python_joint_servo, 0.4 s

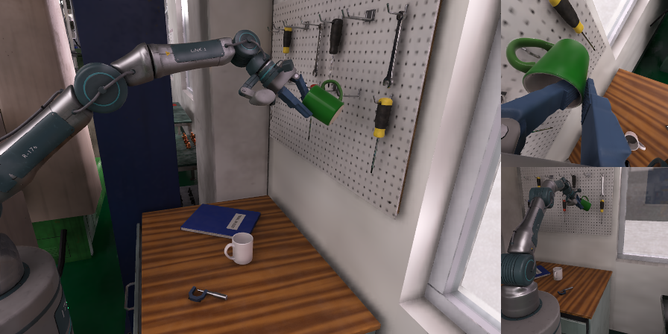R joints 1 44 39 -31 59 -79, 863 -115 599, 60 -44 -67, -77 -9 -63, 6. Torso joints 351. Camera 305 -793 757, 45 82 -35, 88 -48 1
arm.servo_j([0.009, 0.769, 0.676, -0.533, 1.023, -1.385])
arm.gripper.move(0.006)
torso.move(0.351)

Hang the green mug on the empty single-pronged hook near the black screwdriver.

arm.servo_j([0.019, 0.886, 0.514, -0.514, 1.030, -1.413])
arm.gripper.move(0.000)
